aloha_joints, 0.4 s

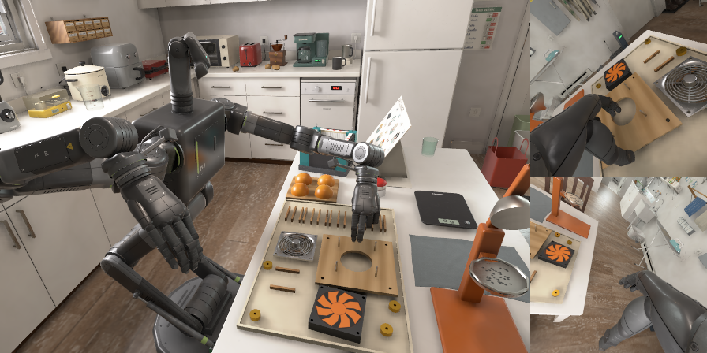R joints 72 125 -36 130 101 -74 37, 276 -457 1067, 0 0 -100, 94 -35 0, 96, tips 15 -12 123, 21 106 124, 4 106 125, -13 107 122, -28 104 102. L joints 76 13 -61 63 87 -74 -45, 576 -16 837, 0 0 -100, -7 100 0, 75, tips 15 -1 125, 23 -92 126, 7 -92 125, -10 -40 66, -21 -39 59. Torso joints 215. Base. Camera 600 -840 1452, -31 83 -47, 95 32 -6
[1.334, 0.222, -1.070, 1.092, 1.519, -1.288, -0.793, 0.78, 0.015, -0.001, 0.125, 0.023, -0.092, 0.126, 0.007, -0.092, 0.125, -0.010, -0.040, 0.066, -0.021, -0.039, 0.059, 1.250, 2.185, -0.634, 2.277, 1.762, -1.291, 0.641, 1.00, 0.015, -0.012, 0.123, 0.021, 0.106, 0.124, 0.004, 0.106, 0.125, -0.013, 0.107, 0.122, -0.028, 0.104, 0.102, 0.215, 0.000, 0.000, 0.000]

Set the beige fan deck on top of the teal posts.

[1.294, 0.218, -1.113, 1.055, 1.519, -1.222, -0.845, 0.78, 0.015, -0.002, 0.125, 0.023, -0.092, 0.126, 0.007, -0.092, 0.125, -0.010, -0.040, 0.066, -0.021, -0.039, 0.059, 1.250, 2.185, -0.634, 2.276, 1.762, -1.291, 0.641, 1.00, 0.015, -0.012, 0.123, 0.021, 0.106, 0.124, 0.004, 0.106, 0.125, -0.013, 0.107, 0.122, -0.028, 0.104, 0.102, 0.215, 0.000, 0.000, 0.000]
